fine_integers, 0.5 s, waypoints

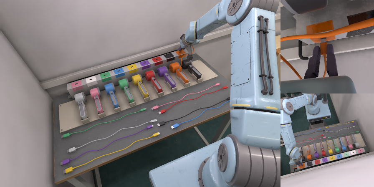R 728 -230 108, 57 1 -82, -1 100 0, 15. Base. Camera 18 260 640, 65 -19 -73, -36 -93 -8
72759,-23047,10812,-90,25375,58,1460,0,0,0

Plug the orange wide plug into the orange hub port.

72769,-23048,8933,-85,25429,94,0,1,-7,0
